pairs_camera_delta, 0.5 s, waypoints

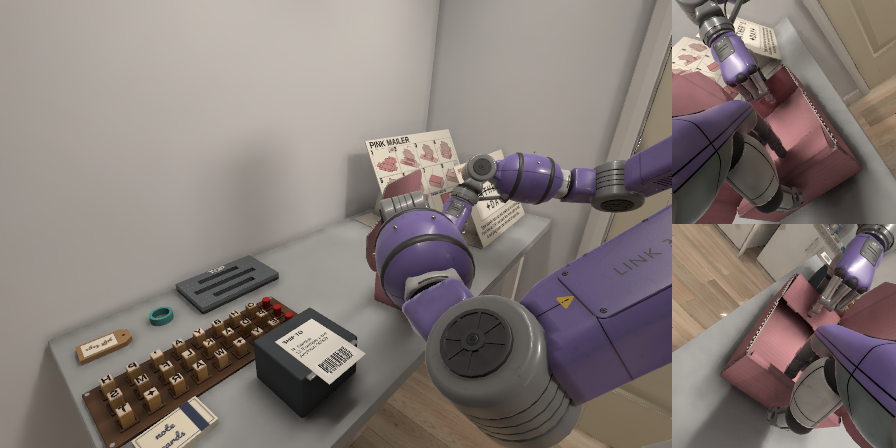R 264 77 865, -14 85 51, -62 33 -71, 15, tips 15 25 124, 15 67 125, 7 43 69, -10 41 63. L 153 122 715, -13 85 50, -55 36 -75, 25, tips 15 -19 124, 15 -74 125, 6 -44 75, -10 -40 66. Base. Camera 449, 1 -92 -39

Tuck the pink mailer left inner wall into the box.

R: position x=+0 y=+9 z=+5 rotation rx=-0.3 ry=+0.2 rz=-0.2 grip=-1 thumb thumb_x=+0 thumb_y=+0 thumb_z=+0 index index_x=-1 index_y=+0 index_z=+0 middle middle_x=+0 middle_y=+2 middle_z=+9 ring ring_x=+0 ring_y=+0 ring_z=+0 | L: position x=-2 y=+2 z=+0 rotation rx=+0.0 ry=+0.2 rz=+0.0 grip=-25 thumb thumb_x=+2 thumb_y=-33 thumb_z=-9 index index_x=+3 index_y=+29 index_z=-8 middle middle_x=+0 middle_y=+0 middle_z=-3 ring ring_x=+0 ring_y=+0 ring_z=-3 | base forward=+0 left=+0 turn_left=+0.0
